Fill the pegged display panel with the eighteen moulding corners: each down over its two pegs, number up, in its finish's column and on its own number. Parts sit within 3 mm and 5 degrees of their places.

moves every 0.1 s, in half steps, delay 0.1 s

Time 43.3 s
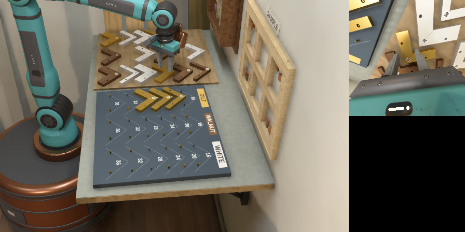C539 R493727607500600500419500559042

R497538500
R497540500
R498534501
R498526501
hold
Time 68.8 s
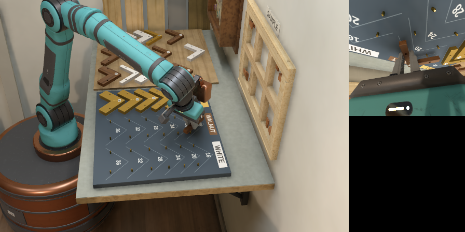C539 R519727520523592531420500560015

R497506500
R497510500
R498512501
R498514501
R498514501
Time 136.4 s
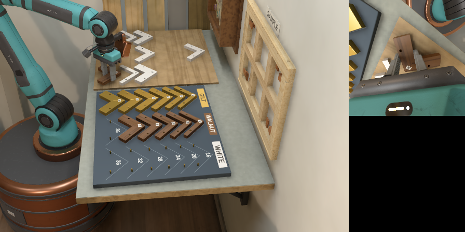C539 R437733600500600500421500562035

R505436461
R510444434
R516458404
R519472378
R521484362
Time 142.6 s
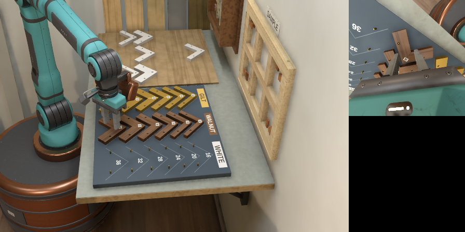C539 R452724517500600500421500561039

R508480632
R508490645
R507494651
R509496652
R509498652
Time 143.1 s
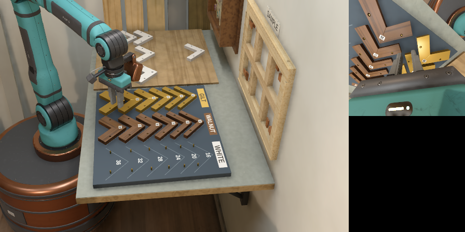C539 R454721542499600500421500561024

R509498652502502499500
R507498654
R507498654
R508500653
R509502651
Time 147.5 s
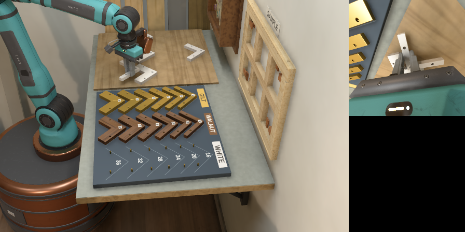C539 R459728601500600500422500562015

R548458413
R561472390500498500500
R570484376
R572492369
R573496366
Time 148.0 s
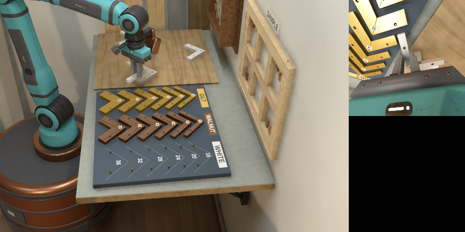C539 R469721584500600501421499562015

R575498365
R575498365
R575498365
R575498365
R575498365497498500500
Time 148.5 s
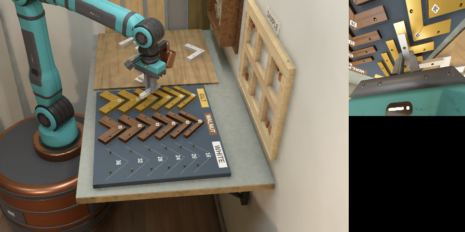C539 R483721558500600501421499562015

R575498365
R575498368
R574498367
R576498369
R575498367
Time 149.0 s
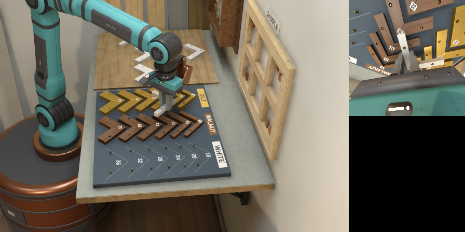C539 R498721533500600500421499561015

R574498367
R575498367
R576498369499498498500
R574502370
R571506373
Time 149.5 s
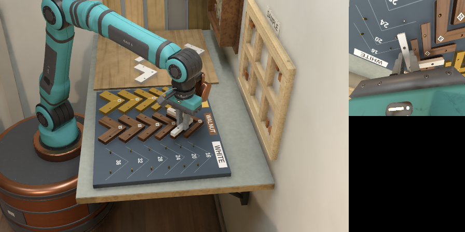C539 R512721508500600500420500561015

R564516383
R557524397
R546530418
R534530439
R520524460
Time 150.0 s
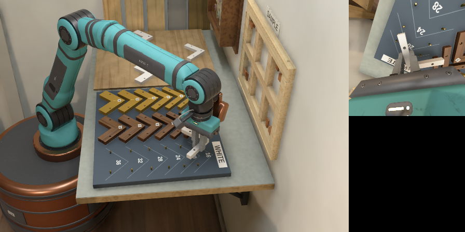C539 R524725488500600500420500560015

R510514477
hold
R500500497
hold
hold
R498500501
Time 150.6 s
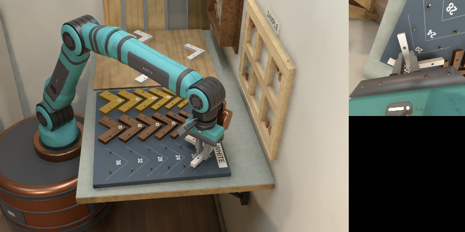C539 R526728483500600500420500560015

R498504501
R498508501
R497510500
R497512500
R496514501
R497514502
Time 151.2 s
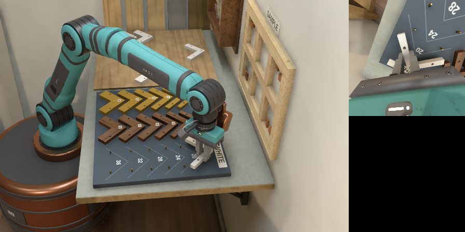C539 R526730483500600500420500560015

R497514502
R498512501
hold
hold
hold
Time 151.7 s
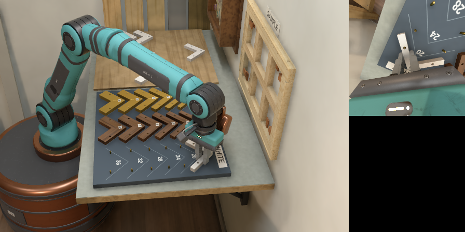C539 R526733483500600500420500560015

R498500501500500500510
R498500501500500500504
hold
hold
R497492502
R497476502
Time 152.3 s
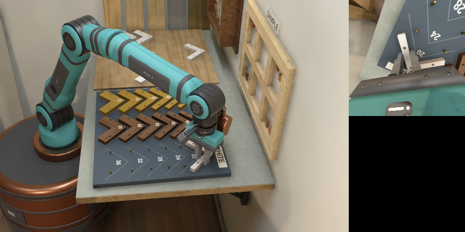C539 R526733483500600500420500560019

R497460502
R495446506
R492442516500500500509
R481446542
R472454569
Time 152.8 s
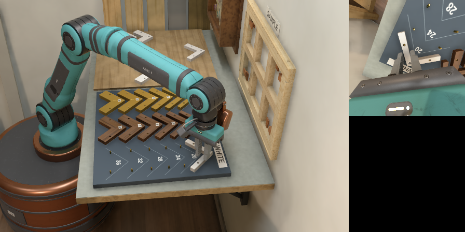C539 R526727484500600500420500560028

R458466600
R450478623
R444486638
R441492645500502500500
R440496646
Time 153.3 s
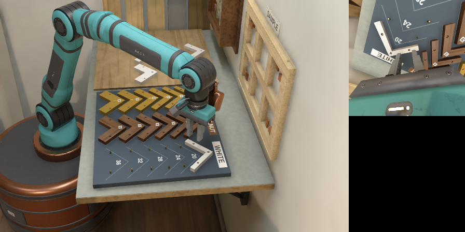C539 R519721501500600500420500560028

R438496647
R439496647502502499500
R438496649
R438498649
R438498649
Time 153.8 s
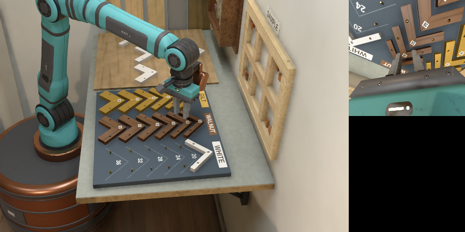C539 R508721529500600500421500561028

R440498648500502500500
R439496646
R439496646
R438496648
R438498648
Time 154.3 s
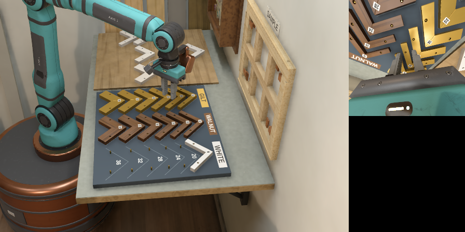C539 R497721556500600499421501562028

R439498648503502500500
R439498648
R439496648
R439496648502502499500
R438496647
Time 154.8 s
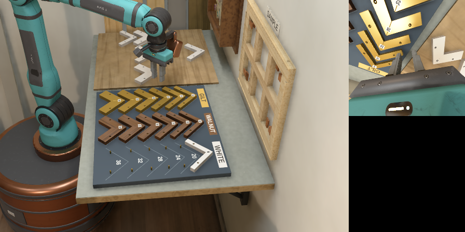C539 R486721584500600500422500563028

R439498647
R439498647
R439498647501502502500
R439498647
R440498647
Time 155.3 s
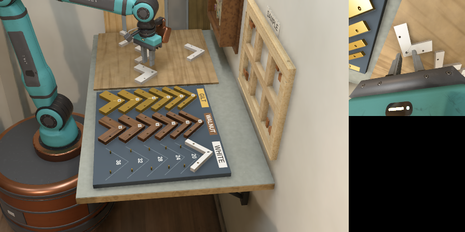C539 R475721611500600499422501563028

R440498648
R440496648502502499500
R440496648
R441496648
R440498647
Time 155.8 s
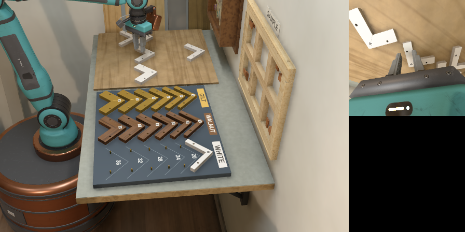C539 R464721639500600499423501564028

R442502645
R442504640503502500500
R446512629
R452518614
R463524592
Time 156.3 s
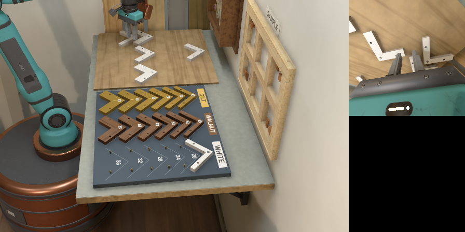C539 R454722666500600499424501565028

R473524570
R482518544
R491512526
hold
hold
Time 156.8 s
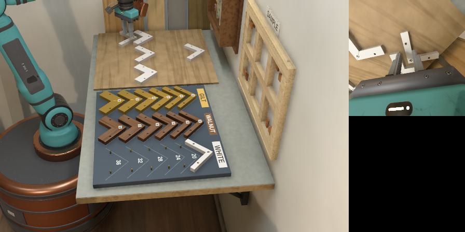C539 R448726679500600500424501565028

hold
R497498500
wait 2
R497512500
R498526501
R498538501
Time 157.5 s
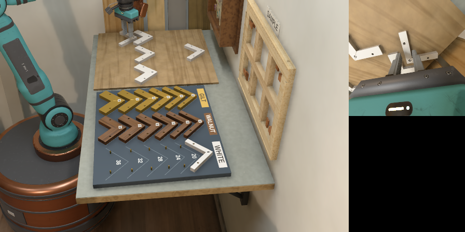C539 R448728679500600500424500565028

R498540501
R499534498
R499526498
R499516498
hold
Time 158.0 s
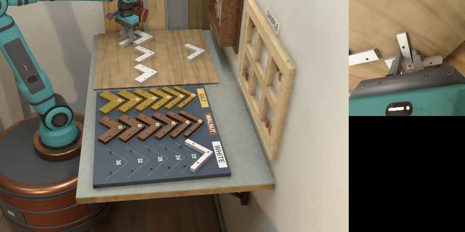C539 R448734679500600500424500565028

hold
hold
R497498500500500500472
hold
hold
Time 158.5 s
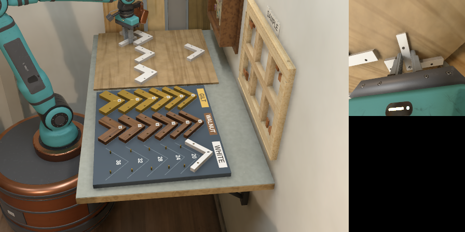C539 R448735679500600500424500565019

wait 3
R499484498
R499466498
R500446494
R504434486
R512436461
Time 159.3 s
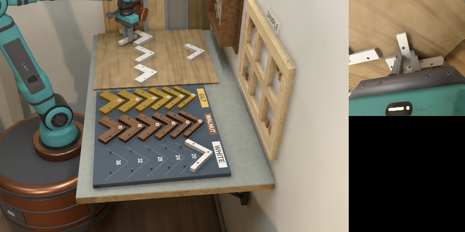C539 R448732679500600500424500565019

R521444435
R530458403
R539472380
R543482363
R547490355499498498500
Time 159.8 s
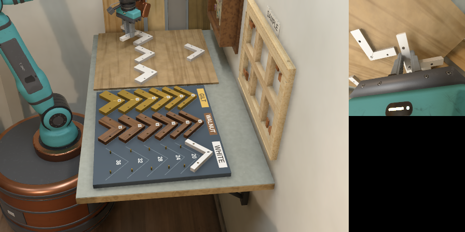C539 R453722667500600501424499565019

R547494352
R549498351497498500500
R548498349497498500500
R548498349
R548498348
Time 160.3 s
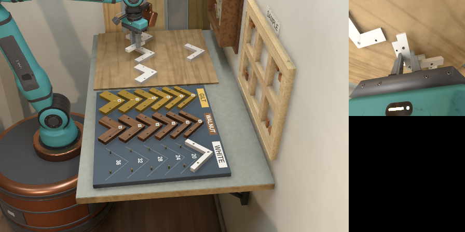C539 R462721640500600501423499564019

R548500348
R549500350497498500500
R549500350
R550500350
R549498348
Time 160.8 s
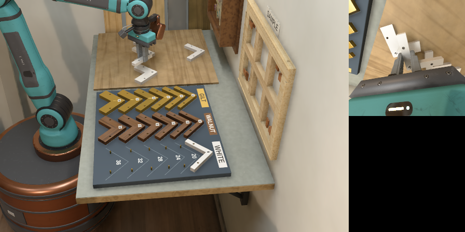C539 R471721613500600501423499563019

R548498350
R548498350499498498500
R548498350
R550500349
R550500349497498500500
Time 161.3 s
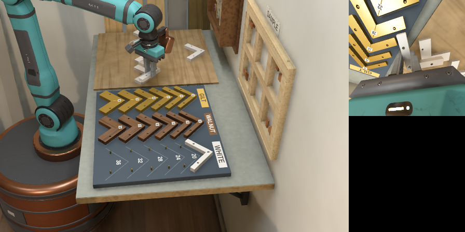C539 R481721585500600501422500563019

R549500350
R549498350
R548498352498498501500
R550498351
R548500352
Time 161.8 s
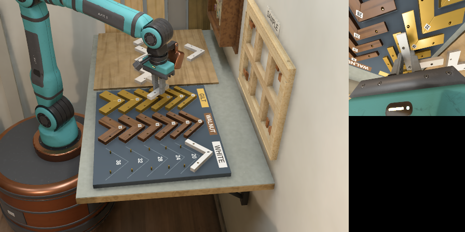C539 R490721557500600500422500562019

R549498352
R548498353499498498500
R548498353
R547498352
R547498352
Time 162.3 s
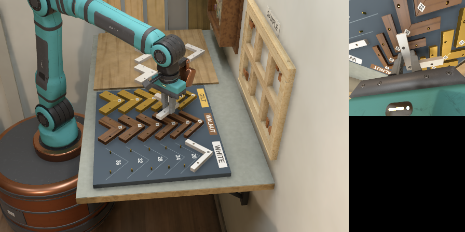C539 R500721529500600501421499561019

R549498354
R547502355498498501500
R547506361
R541516370
R535524388
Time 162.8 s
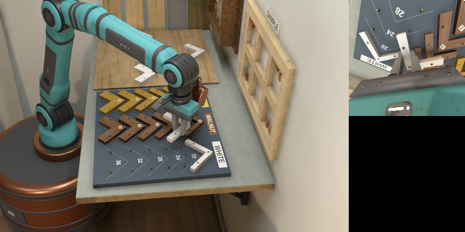C539 R509721501500600501420499561019

R527530409
R521530431499498498500
R512524456
R506516475
R502506489
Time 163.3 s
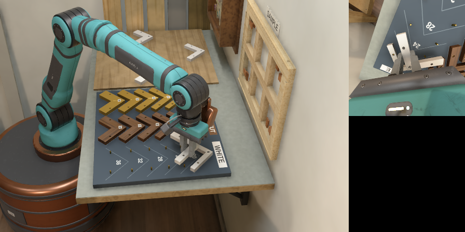C539 R515727484500600500420499560019

hold
hold
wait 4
R498496504
hold
hold
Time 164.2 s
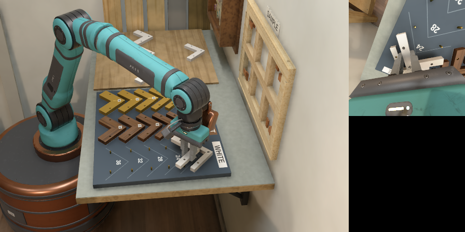C539 R515728482500600500420500560019

R498498501
R498502501
R497508500
R498512501
R498514501
R498514501
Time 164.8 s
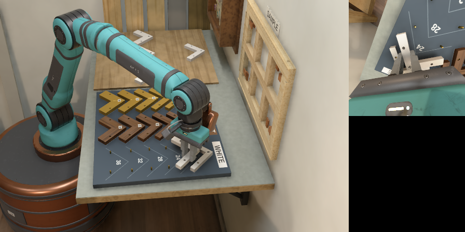C539 R515729482500600500420500560019

R497514502
R497512502
R497510502
R498506501
hold
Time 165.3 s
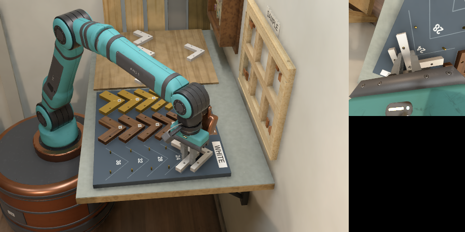C539 R515732483500600500420500560019

hold
R498498501500502500510
R498498501500502500504
hold
hold
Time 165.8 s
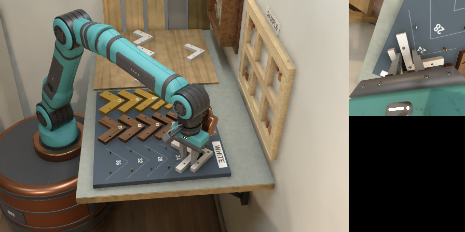C539 R516733483500600500420500560023

hold
R496482501
R497466502
R496450505
R498442514500500500511
R499446536502500499500
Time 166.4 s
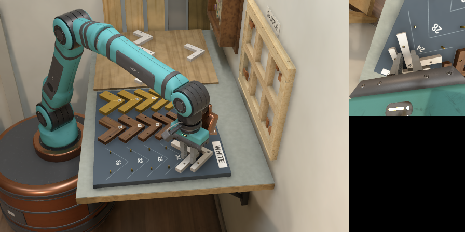C539 R515730483500600500420500560023

R501450564503500498500
R502462599504500495500
R503472626505500494500
R504484645508500494500
R506490654510502493500
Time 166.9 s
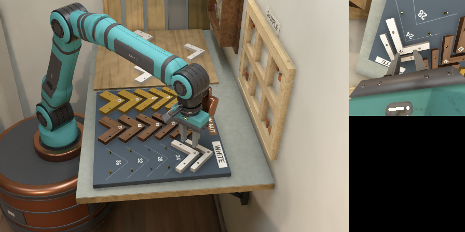C539 R516722495502600502420500560034

R507494658510502493500
R505496659510502493500
R506496662510500493500
R505496660509500493500
R505496660509502493500
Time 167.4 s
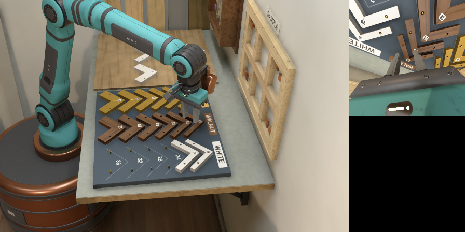C539 R518721524506600507421500561034

R505496660510502493500
R507496662509502493500
R504496662509500493500
R505496662509500493500
R505496662509502493500
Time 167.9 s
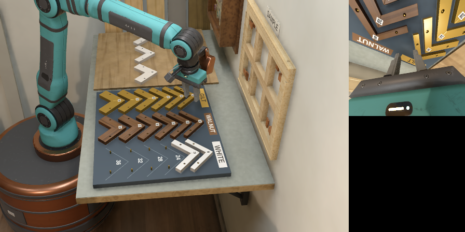C539 R519721554510599512421501562034

R505496662509502493500
R507496660509502493500
R505496660509500493500
R505496660509500493500
R506496661511500491500
